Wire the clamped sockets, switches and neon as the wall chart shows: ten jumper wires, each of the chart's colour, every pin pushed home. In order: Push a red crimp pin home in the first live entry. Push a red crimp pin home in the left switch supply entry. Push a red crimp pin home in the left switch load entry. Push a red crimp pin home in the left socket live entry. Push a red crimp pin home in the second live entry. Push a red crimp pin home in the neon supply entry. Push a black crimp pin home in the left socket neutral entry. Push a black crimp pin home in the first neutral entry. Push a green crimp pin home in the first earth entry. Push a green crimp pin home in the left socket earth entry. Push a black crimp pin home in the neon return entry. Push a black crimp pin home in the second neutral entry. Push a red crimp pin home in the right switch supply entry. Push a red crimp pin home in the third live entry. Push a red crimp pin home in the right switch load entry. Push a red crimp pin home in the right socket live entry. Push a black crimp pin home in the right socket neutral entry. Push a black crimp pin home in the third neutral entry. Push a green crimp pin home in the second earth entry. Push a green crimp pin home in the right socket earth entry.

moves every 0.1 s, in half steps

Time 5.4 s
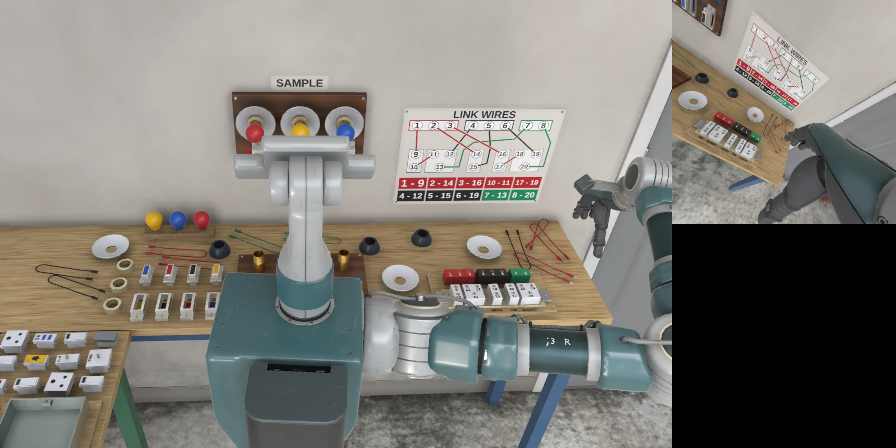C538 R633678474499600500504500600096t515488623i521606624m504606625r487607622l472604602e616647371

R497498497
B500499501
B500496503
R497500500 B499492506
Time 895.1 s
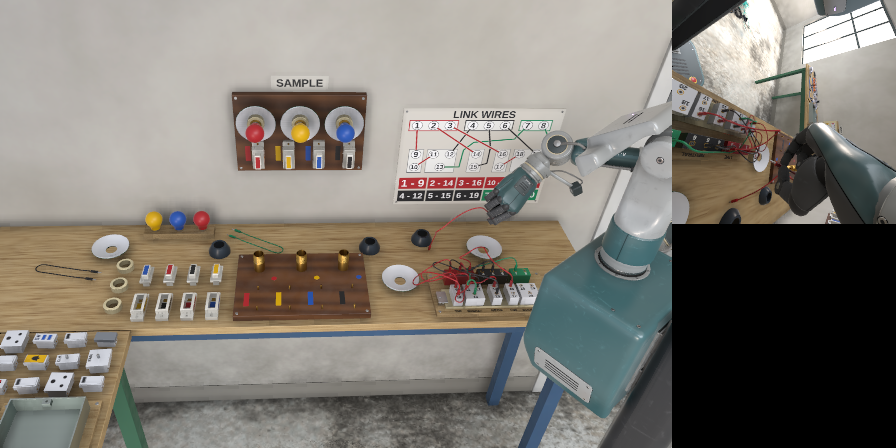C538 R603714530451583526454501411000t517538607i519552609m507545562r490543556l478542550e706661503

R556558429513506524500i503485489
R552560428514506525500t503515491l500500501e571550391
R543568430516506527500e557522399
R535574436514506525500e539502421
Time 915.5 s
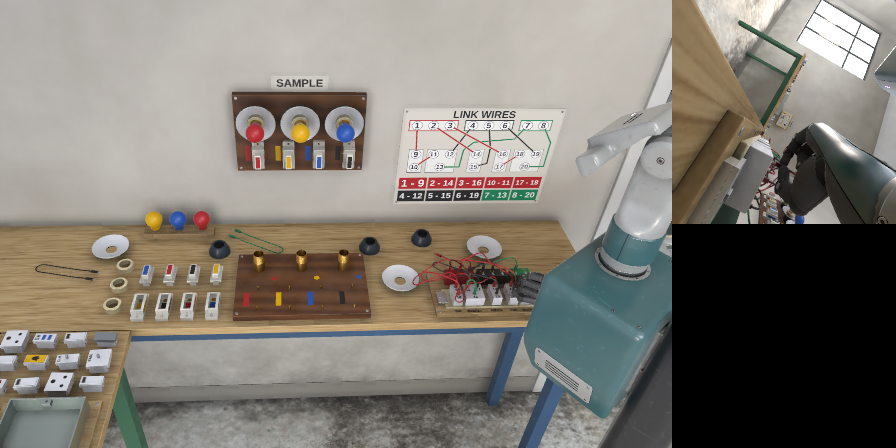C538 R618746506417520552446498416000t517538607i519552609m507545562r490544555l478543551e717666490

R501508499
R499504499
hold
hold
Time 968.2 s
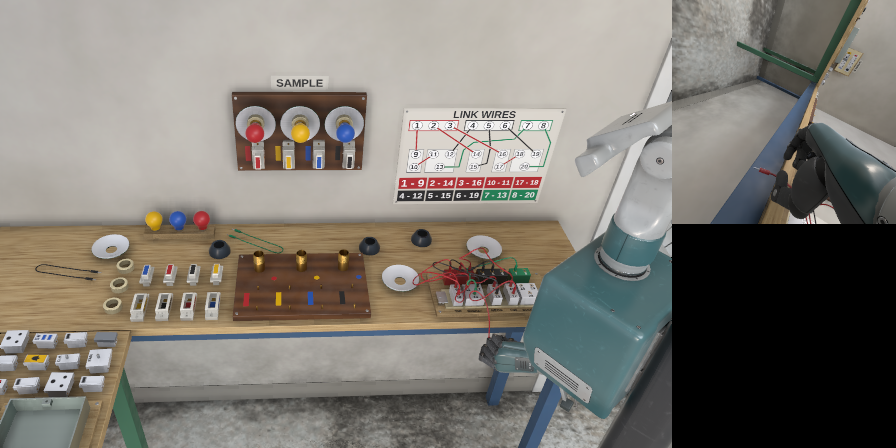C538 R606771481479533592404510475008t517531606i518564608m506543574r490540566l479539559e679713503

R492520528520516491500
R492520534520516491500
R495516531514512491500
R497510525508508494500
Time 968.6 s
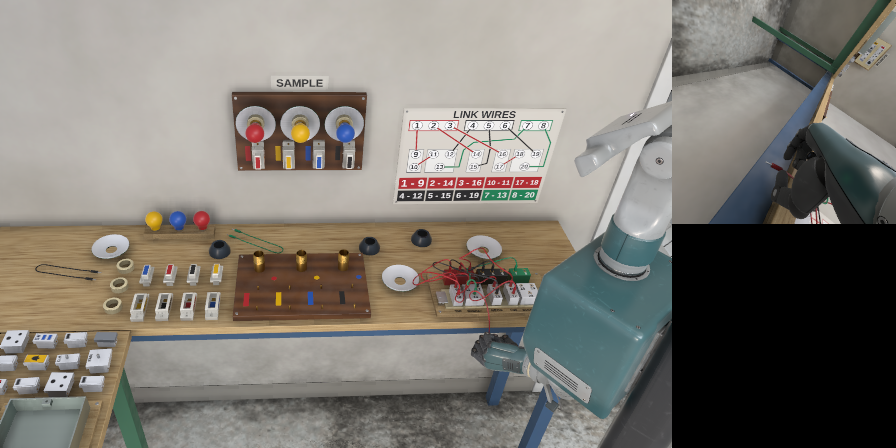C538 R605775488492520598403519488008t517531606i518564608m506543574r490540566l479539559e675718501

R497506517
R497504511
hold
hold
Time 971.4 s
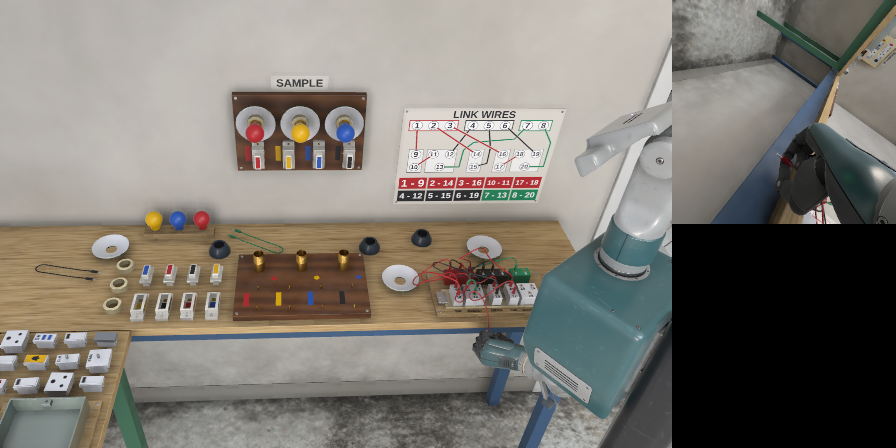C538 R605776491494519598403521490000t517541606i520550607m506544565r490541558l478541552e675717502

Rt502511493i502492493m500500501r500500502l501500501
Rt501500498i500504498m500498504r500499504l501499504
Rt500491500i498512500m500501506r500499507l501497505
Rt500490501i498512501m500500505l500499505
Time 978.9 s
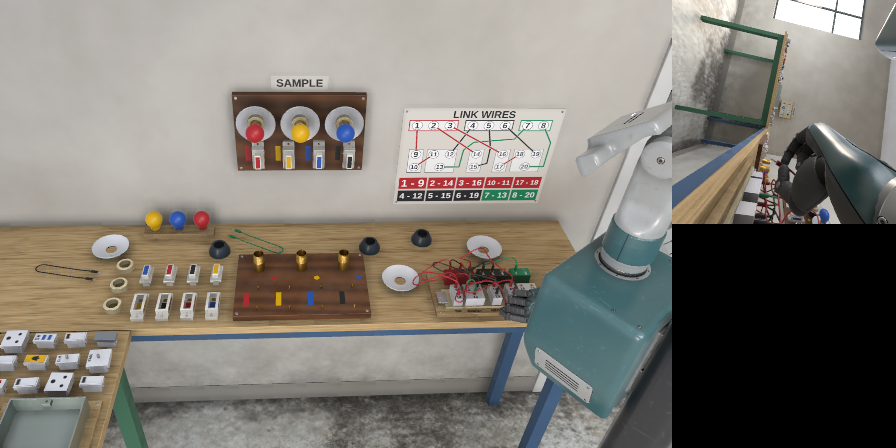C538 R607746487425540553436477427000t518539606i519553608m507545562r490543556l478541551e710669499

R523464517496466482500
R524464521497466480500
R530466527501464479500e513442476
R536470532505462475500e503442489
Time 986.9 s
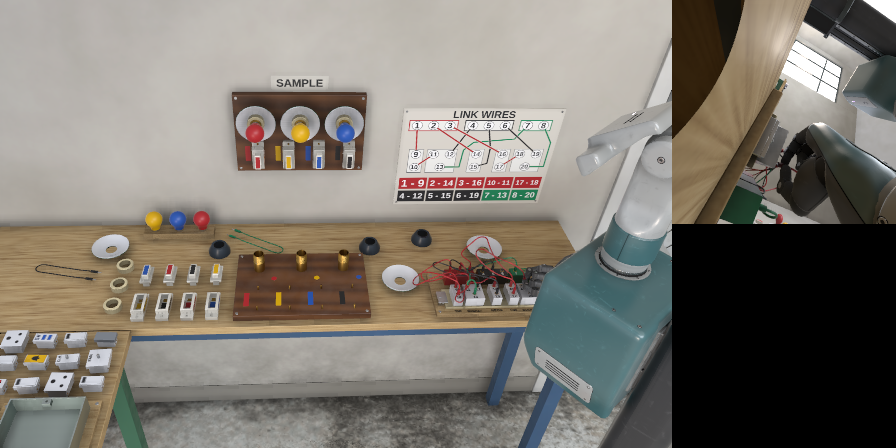C538 R625747512406517528470493405000t515540605i519553608m507545562r490543556l478541551e711667498

hold
hold
R500500497
R499496499
R493494499
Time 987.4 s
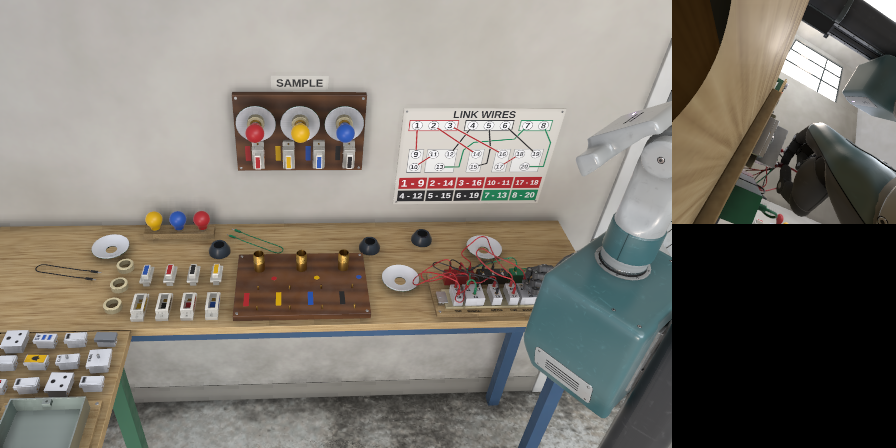C538 R625747512406518528470493405000t515540606i519553608m507545562r490543556l478541551e711667498

R489496497500500500500
R490502496
R494506497
R499506499
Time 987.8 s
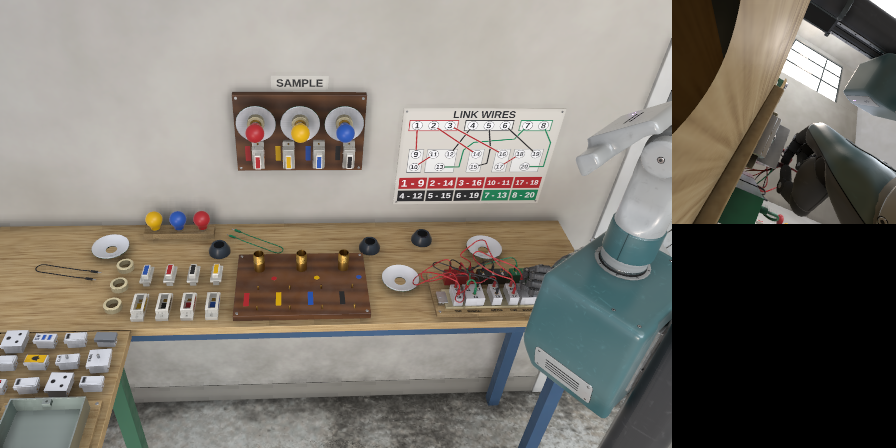C538 R624747512406518528470493405000t515540605i519553608m507545562r490543556l478541551e711668498

hold
hold
hold
R500492500499500493500
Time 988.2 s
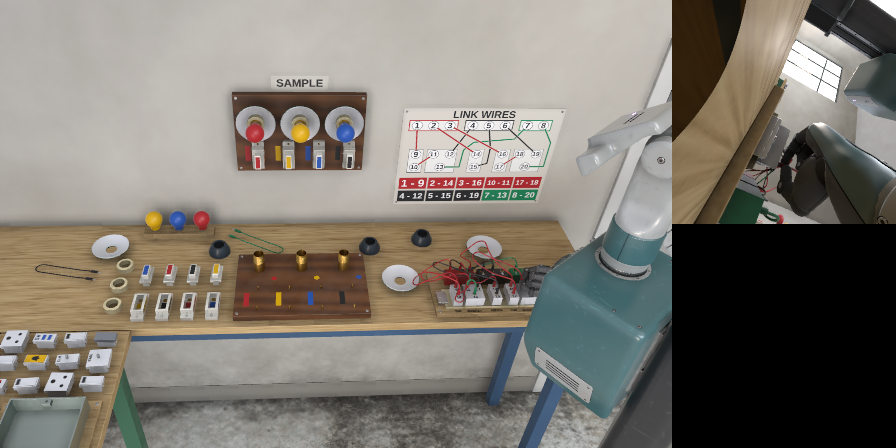C538 R624748512406518528470493405000t515540605i519553608m507545562r490543556l478541551e711668499

R500480500498500484500
R497472500497500475500
R496474499496498465500
R496480501494498460500
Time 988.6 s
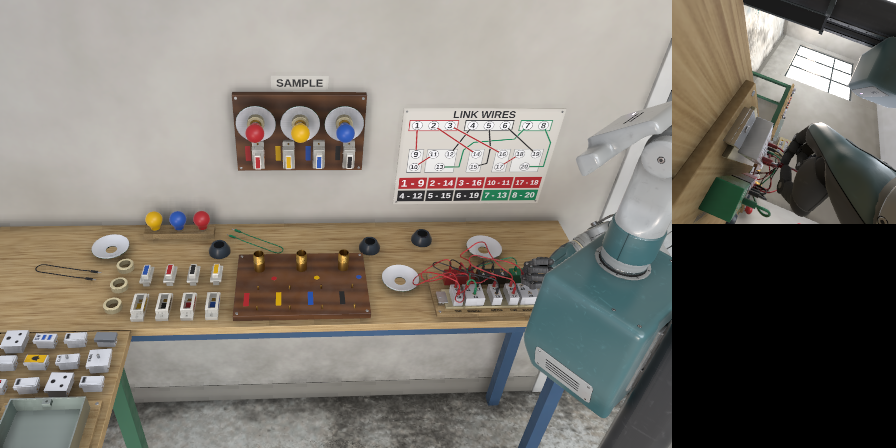C538 R623743512411538526470496405000t515540605i519553608m507545562r490543556l478541551e714660495

R496486501495500462500
R497490500496500470500
R497494500497500480500
R499498499499500490500
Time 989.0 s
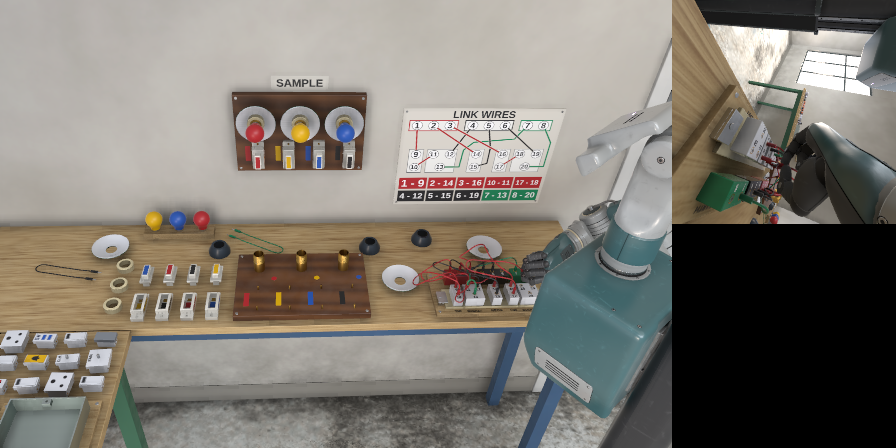C538 R623743513420555525470500405000t515540605i519553608m507545562r490543556l478541551e715656493

hold
hold
hold
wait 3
R507498501500490494500
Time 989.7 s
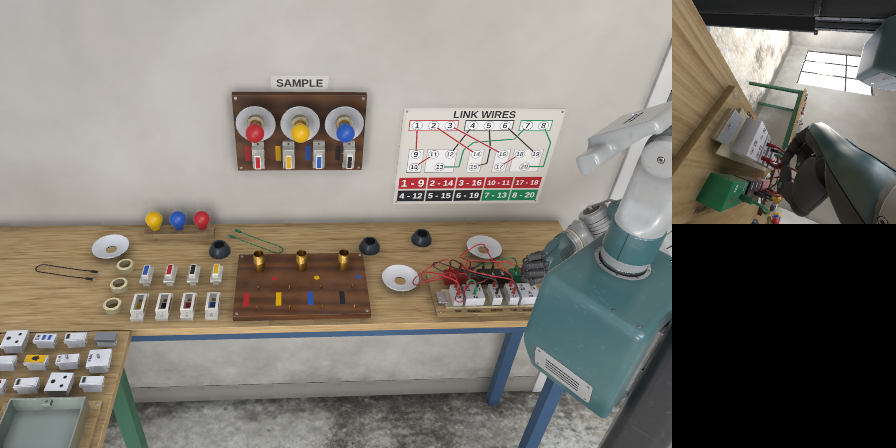C538 R623743512421556524471500404000t515540605i519553608m507545562r490543556l478541551e715656493

R517498503497478489500
R524496504497468483500
R530496507498460479500
R535498510500452475500
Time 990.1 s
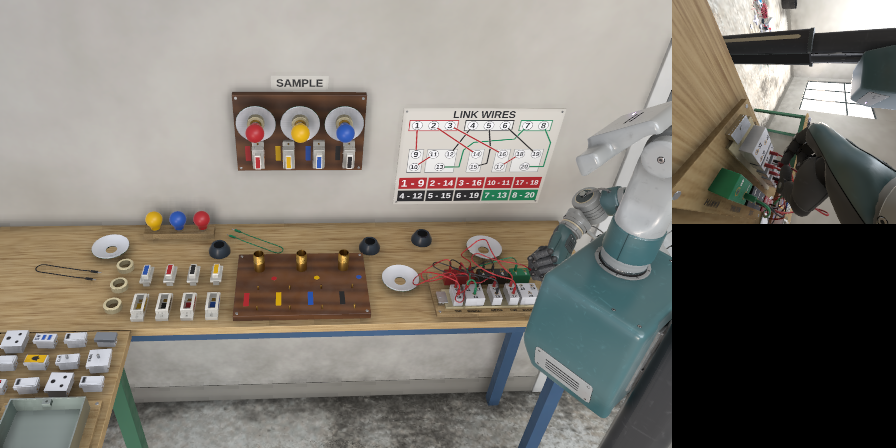C538 R629742513425566504496501400000t515540605i519553608m507545562r490543556l478541551e714658495

R538498510503448472500
R538498510505446469500
R540500508507446470500
R538500507510446470500
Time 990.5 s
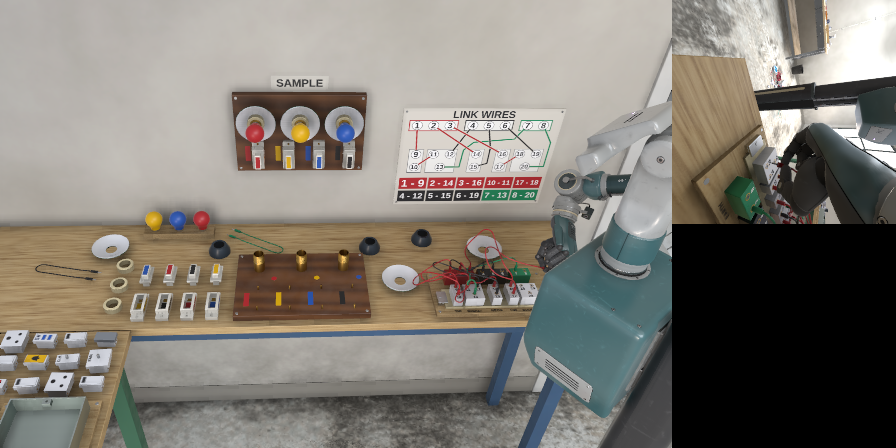C538 R639743515443580480534501406000t515540605i519553608m507545562r490543556l478541551e710665500

R538502507513446470500
R534504505515446473500
R533506504517446474500
R530508504520446474500
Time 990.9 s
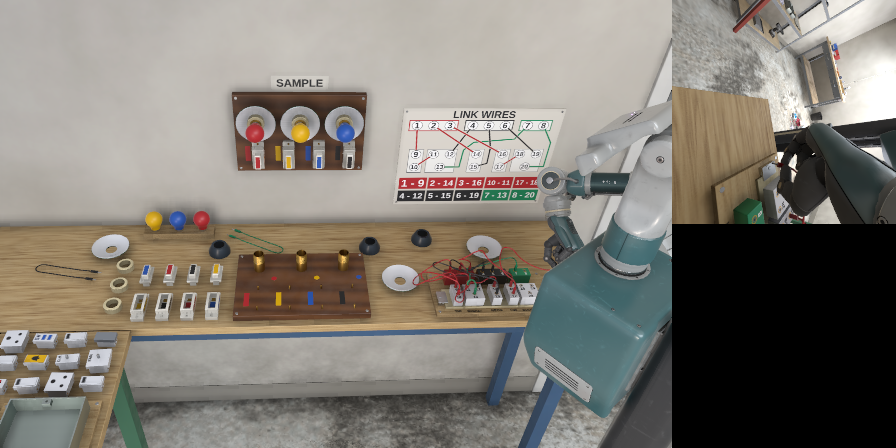C538 R648745517470591473568501426000t515540605i519553608m507545562r490543556l478541551e706670503

R530514504522446474500
R527522501524448476500
R525528500528448477500
R530534501531448480500
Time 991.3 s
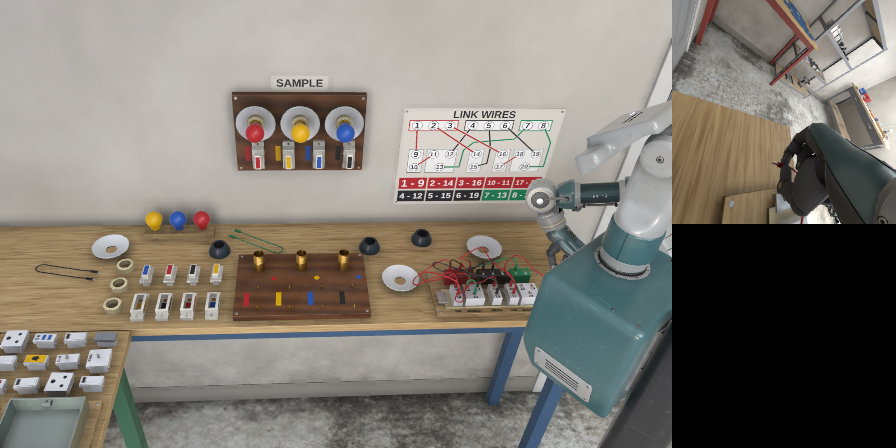C538 R655750518494599484590499457000t515540605i519553608m507545562r490543556l478541551e703674506

R534540500532450484500
R540548500534450486500
R544550501532450490500
R538542501528458494500
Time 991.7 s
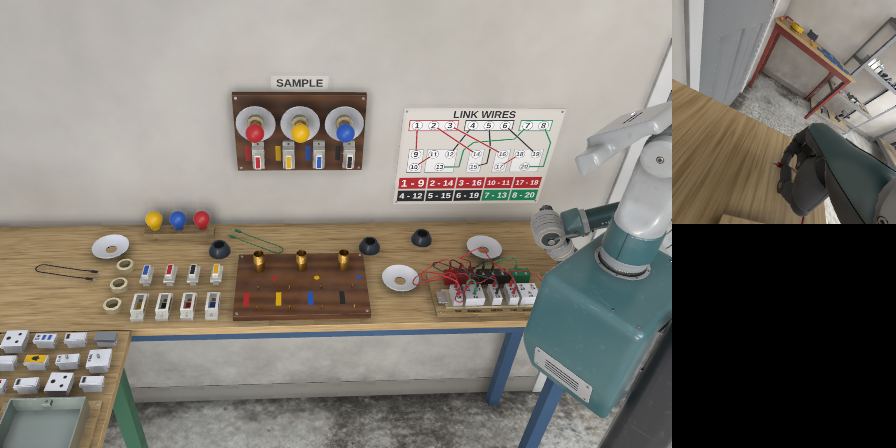C538 R664760520504600507600497492000t515540605i519553608m507545562r490543556l478541551e705675504

R530530498521470498500
R518520498514480500500
R510512499508488500500
R504504499
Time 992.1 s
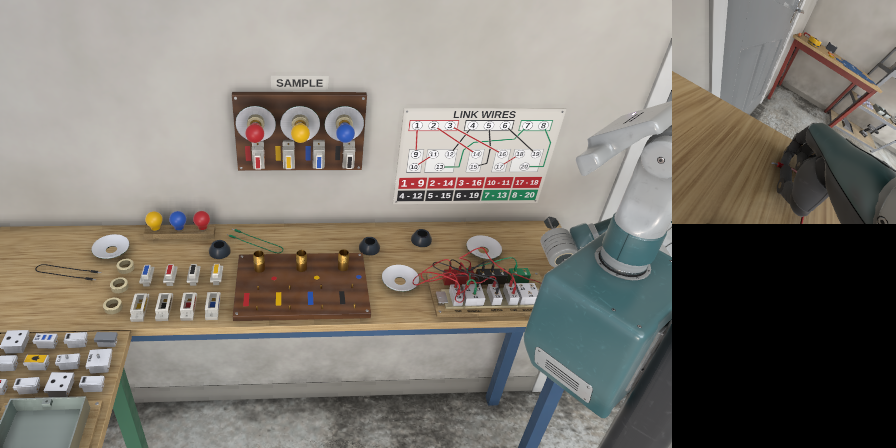C538 R667764520502599517600497505000t515540605i519553608m507545562r490543556l478541551e707674502

hold
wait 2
R500500497t507523483i506477481m500500501r500499501
R500502497t505512492i503489491m500499505r500499502l500500503
Rt503497499i500504498m500498508r500499505l501498507
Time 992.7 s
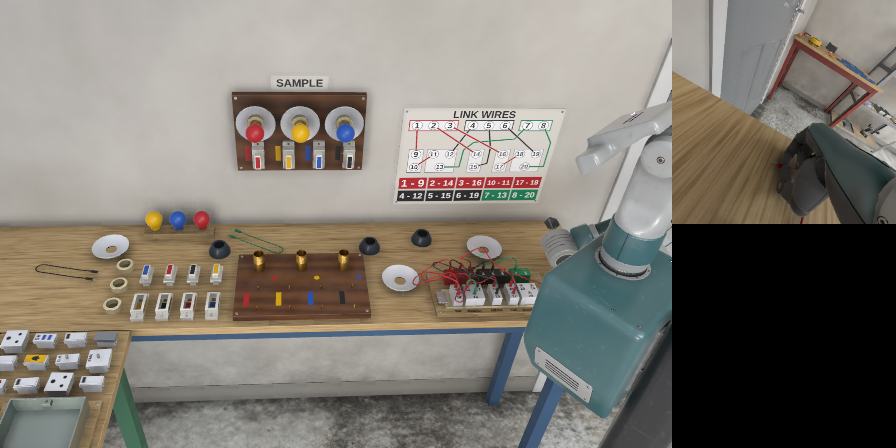C538 R667765520502599517600497505000t516540605i519553608m507544566r490542557l478541553e707673502

Rt503491502i499510500m500499506r500498506
R499490496497500500500t502490502i499511500r500499504l500499503
R499480496493500499500m500500502l500500502
R500470494482500499500t500498500i500502500m500501504r500500502l500500502
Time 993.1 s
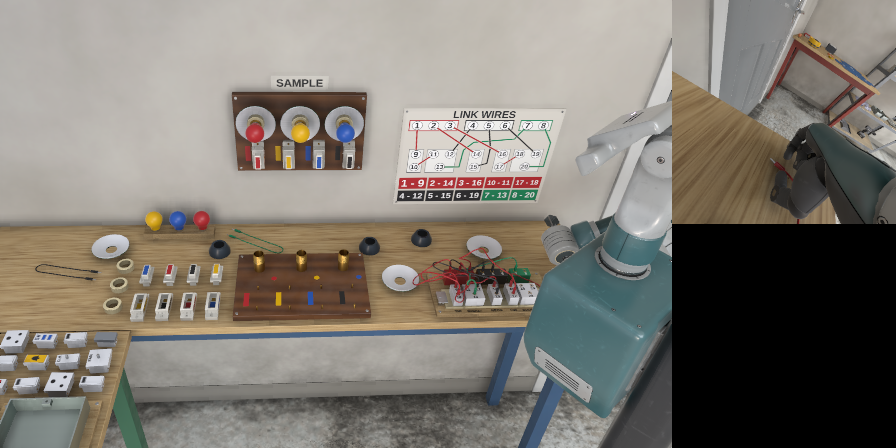C538 R667762520503599513600496505009t518530607i518564607m507543571r490541563l478539558e707673502

R500468492470502499500i500499500
R500468489462502499500r500500502
R498474487459502499500r500500502
R500478489462500499500
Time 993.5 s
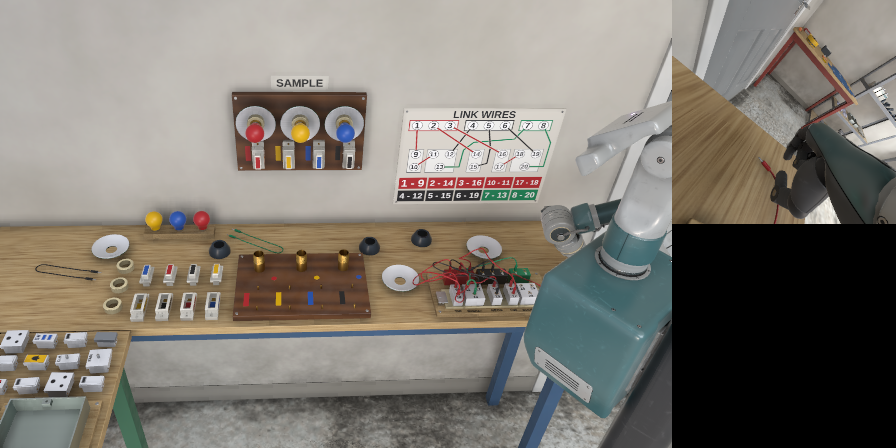C538 R667756517504599485600497504008t518531607i518563607m507544574r490541565l478539559e708670501

R499484490467500499500r500499501
R500488492476500499500
R500492494483500497500
hold
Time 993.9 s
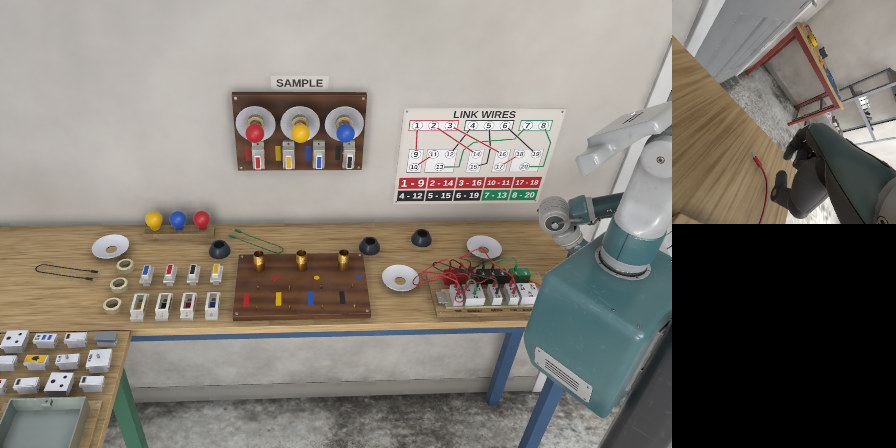C538 R667754515505595469600496505008t518531607i518563607m507544574r490540566l478539559e707670502

R500498497497500500500
hold
hold
hold
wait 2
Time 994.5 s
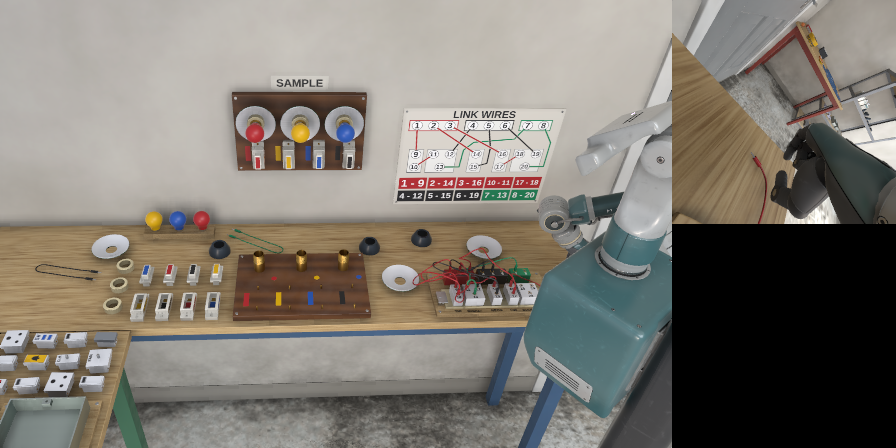C538 R668754515505595469600497505008t518531607i518563607m507544574r490540566l478539559e707670502

R499504499511504500500
R497510500523508497500
R499518501534510494500
R499522504540510494500
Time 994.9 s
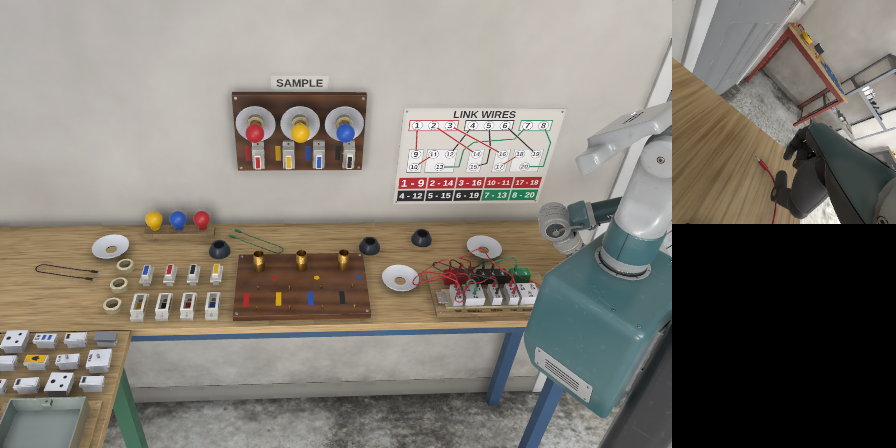C538 R667757517506599486600494499008t518531607i518563607m507544574r490540566l478539559e707671502

R497526506542510494500
R497530506541512493500e485524510
R497530503532508493500e483524511
R497524503523506494500
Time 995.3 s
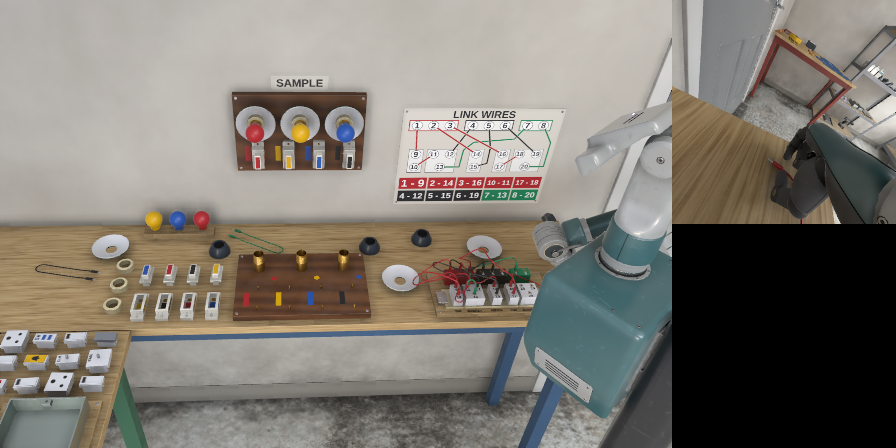C538 R667762519510599510599491491008t518531607i518563607m507544574r490540566l478539559e704676504

R497518500513504496500
R499514499
R501506499503500500500
hold
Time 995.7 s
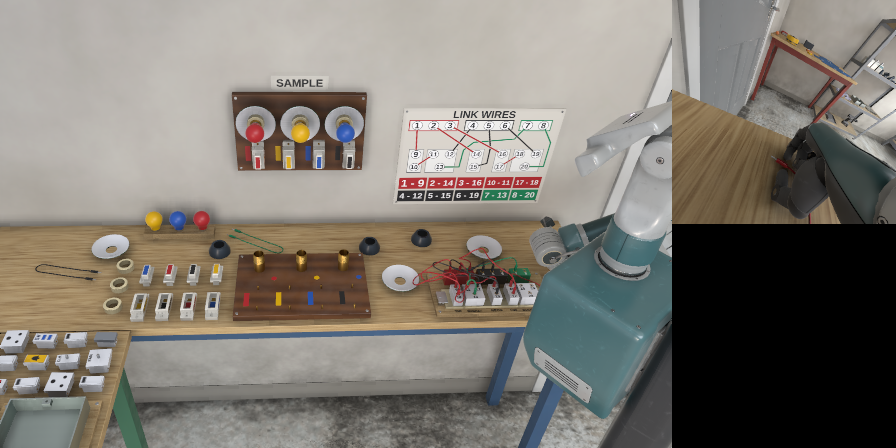C538 R667765520512598516599490488007t518532605i518563607m507544574r490540566l478539559e703678505

hold
R501502499t500501501i500498500
R501500499t500504501i500496500
R501498499i500495500
Rt500503501i500495500
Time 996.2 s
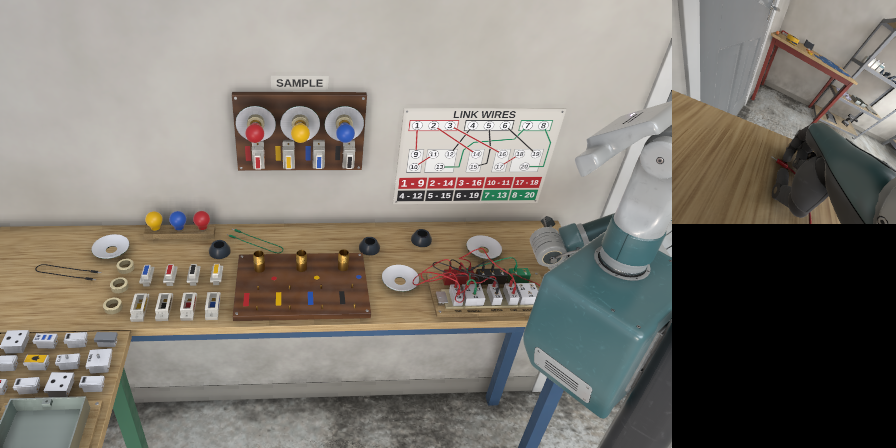C538 R667765520512598516599490488002t518535606i518560608m507544574r490540566l478539559e703678505

Ri501495500
Rt500502500i501495500
Rt500502500i501495500
Rt500502500i500496500
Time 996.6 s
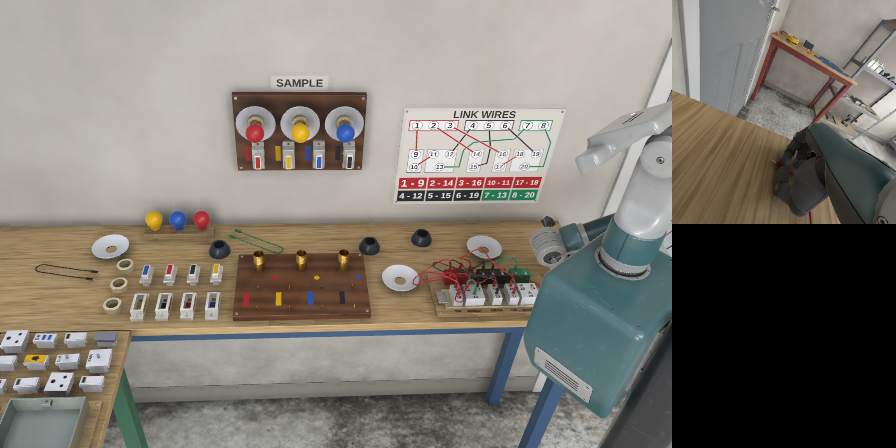C538 R667765520512598516599490488000t518537606i519554608m507544574r490540566l478539559e703678505

Rt500502498i500497498
Rm500500499r500500499l501500499
R499496496t501504498i501495498m500500498r500500498
R500490497t501505498i501495498l500500498
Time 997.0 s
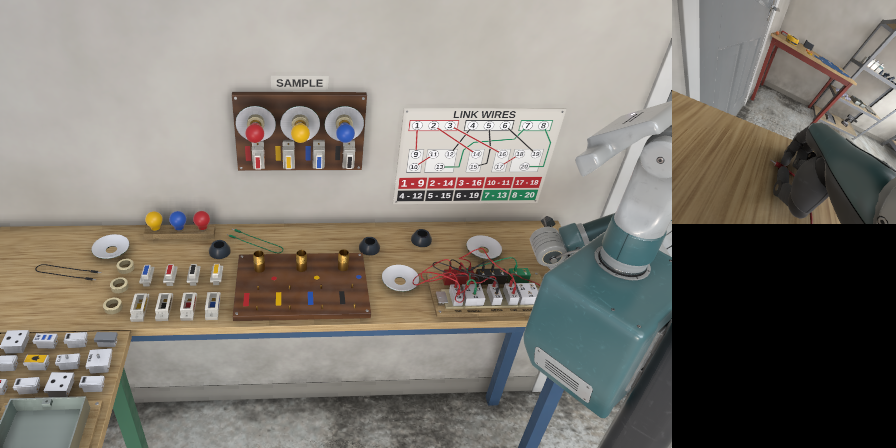C538 R667765520512598516599490489000t518536606i519553608m507544573r490540565l479539559e703678505

R500480497t501506498m500500498r500501498
R500474497t500507497i501494497r500501498l500500498
R500472497t500508496i501493496m500500497r500501498
R500474497t501508496r500500497l500501498
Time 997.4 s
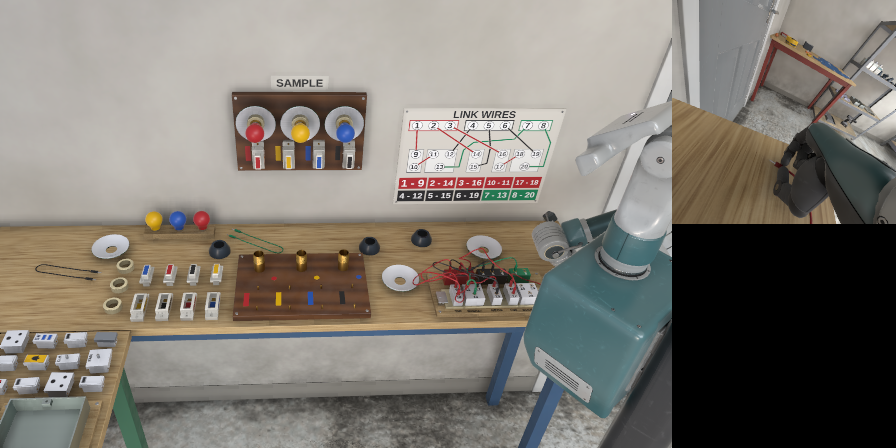C538 R667761520512598516599490489000t518536607i519553608m507544571r490541563l479539557e704675504

R500482497i502492495m500500497
Rt501509495i502491494r500501498l500501498
hold
Rt501510494i500490493m500500498r500501498l501500498
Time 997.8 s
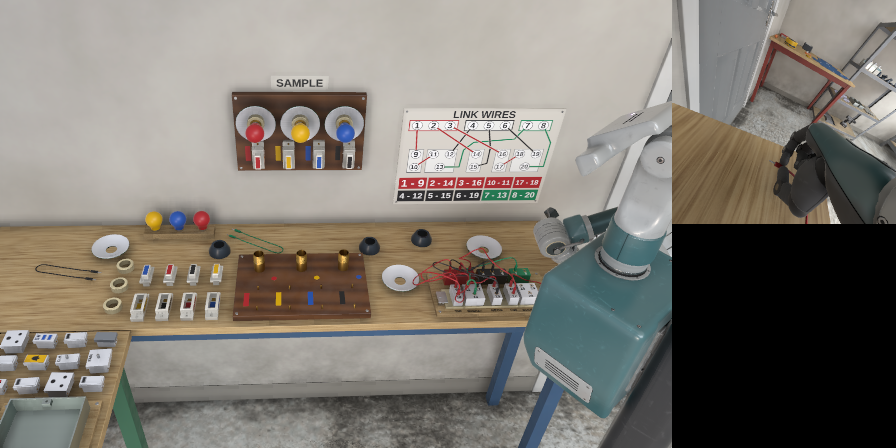C538 R667758520512598516599490488000t518537606i521553608m507544568r490542560l478541554e705674504

hold
Rt501511494m500500498l500501499
R497498497500502500500t501512493i500489492m500500498r499501499l500501499
R493496496493510501500
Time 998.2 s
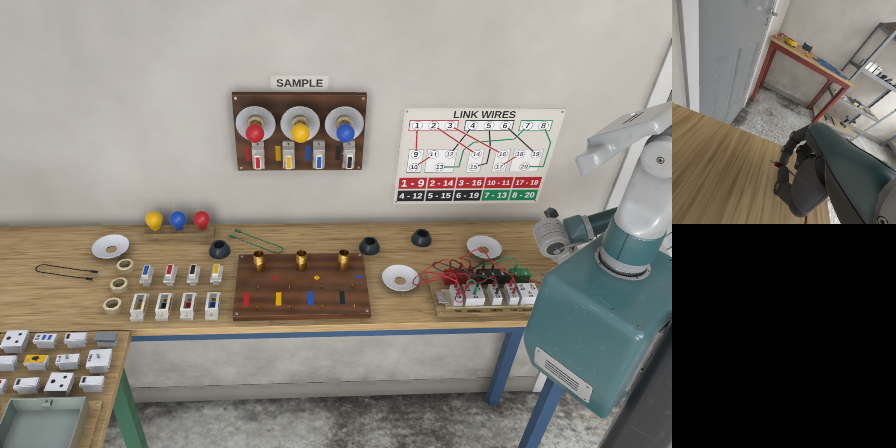C538 R667758520512598516599490488000t517537606i521553608m507544565r490542558l478541553e705674504

R486490494486522503500t502513493i501488491r500501498l500500499
R479486496479534507500
R475482495476544510500i502487491m500501499l500500499
R469478492473552516500
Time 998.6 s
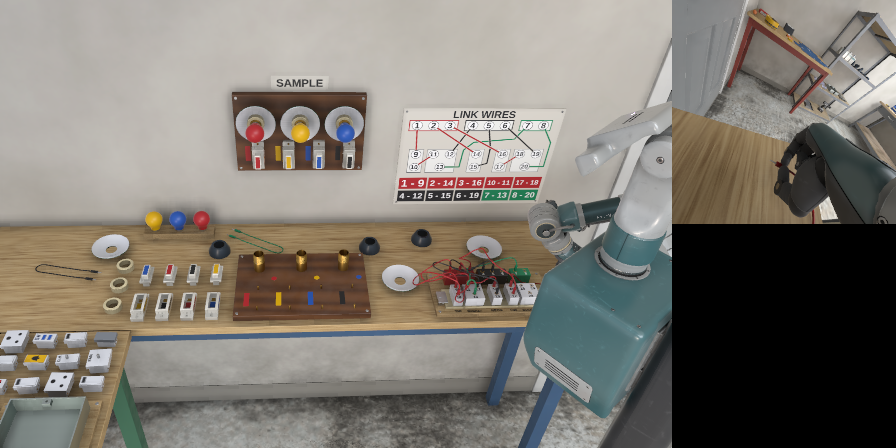C538 R663755518509600500594491467000t517538606i519553608m507544564r490543557l478541552e703675505

R466476492472556520500t502515491i503486490
R466474492472558523500t503514492m500500499
R466474489475558526500t503516491i503485489
R466472489480558528500t503516490i503484488
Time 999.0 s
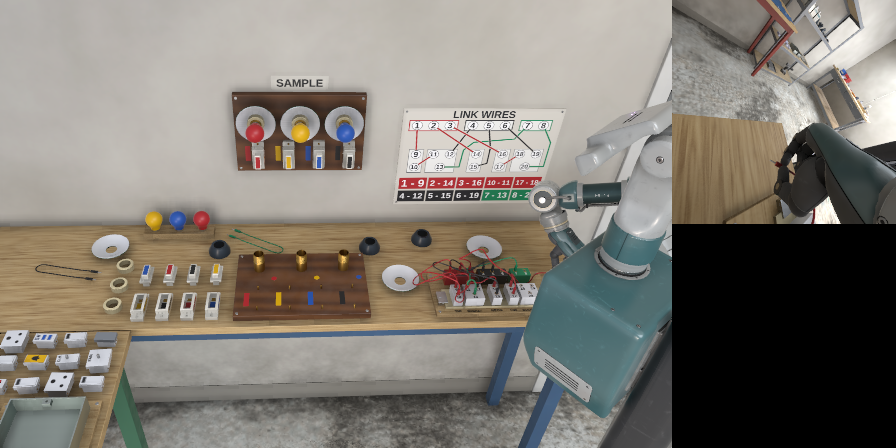C538 R655750516489597480574494433000t518538606i519553608m507545563r490543556l478541551e704673505

R466472489483558531500t503517490m500500501
R466470489488558533500t503517489i504483487r500500501l501500501
R465470488492558531500t503518489m500499502r500499501
R463472486495560531500t503518488i504482486
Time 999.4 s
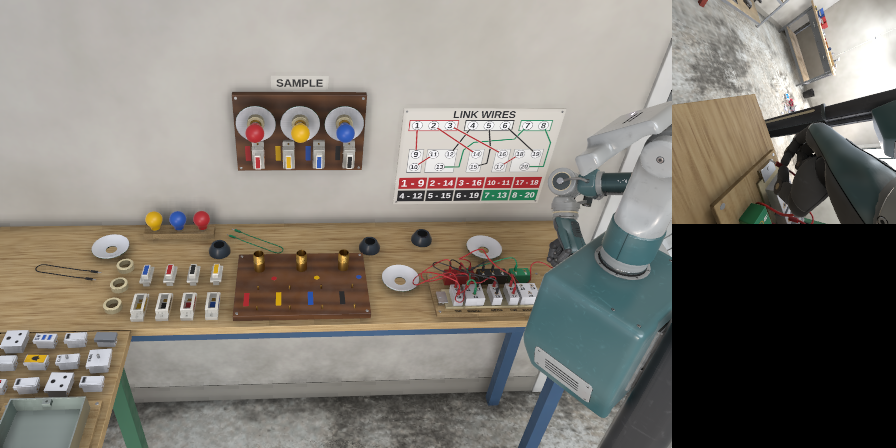C538 R646744515460590482540499408000t518538606i519553608m507545564r490543557l479541552e710665500

R460474486497560531500t503519488
R457482486500558534500t503519487i504482485
R455488486502556535500e524460462
R452498486502556535500t504520486i505481484
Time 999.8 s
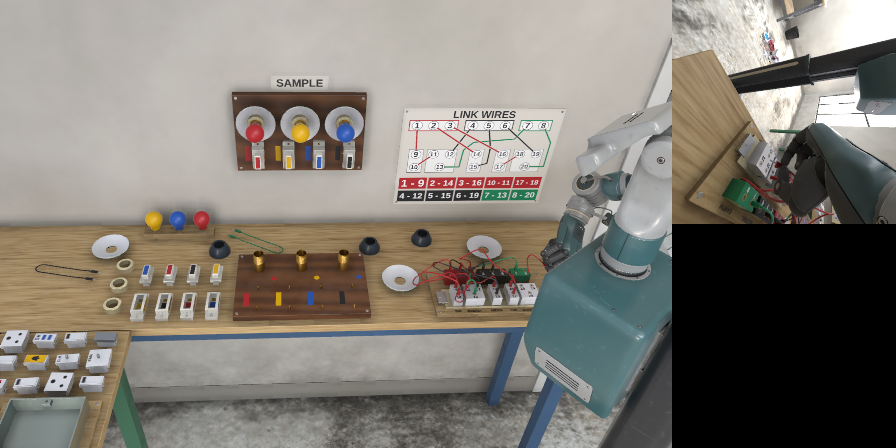C538 R638739514439579501503503400000t517538606i519553608m507544565r490542558l479541552e715654492

R449506489504554535500
R453514490506548531500t503522485i505479483
R459516490506540528500
R469516492504530521500t503523483i505478482
